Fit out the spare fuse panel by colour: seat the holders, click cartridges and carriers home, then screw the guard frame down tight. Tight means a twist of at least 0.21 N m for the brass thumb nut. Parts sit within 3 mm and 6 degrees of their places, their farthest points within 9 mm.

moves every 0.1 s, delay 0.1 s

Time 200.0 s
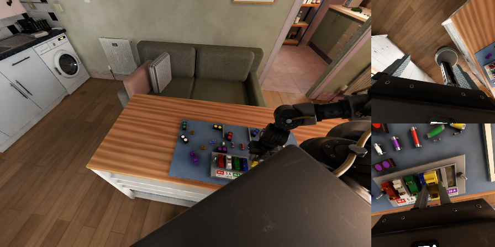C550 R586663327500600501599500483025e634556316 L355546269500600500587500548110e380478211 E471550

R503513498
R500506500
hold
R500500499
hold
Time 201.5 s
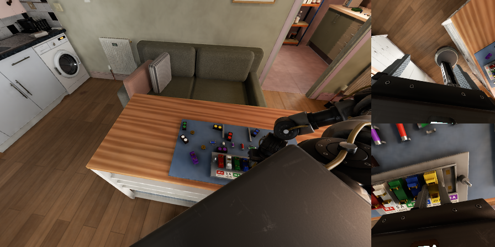C550 R588675325500600500599500484025e632560320 L355546269500600500587500548110e380478211 E471550

hold
hold
hold
R500500500
hold
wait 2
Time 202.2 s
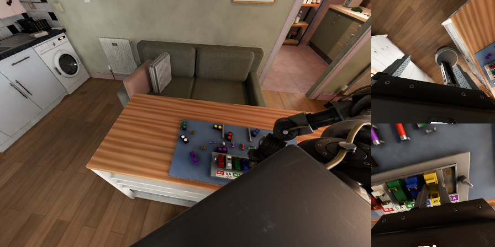C550 R589675325500600500599500484025e632560320 L355546269500600500587500548110e380478211 E471550

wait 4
R500500500500500500510
R500500500500500500507
hold
R500494500
R500486500
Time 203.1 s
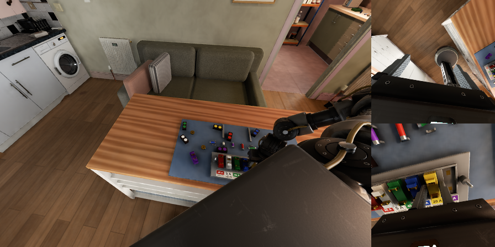C550 R588674325500600500599500484032e632560319 L355546269500600500587500548110e380478211 E471550

R499473499
R498460499500498500508
R490455502501495500500
R476461506500493500500
R461476510500491499500
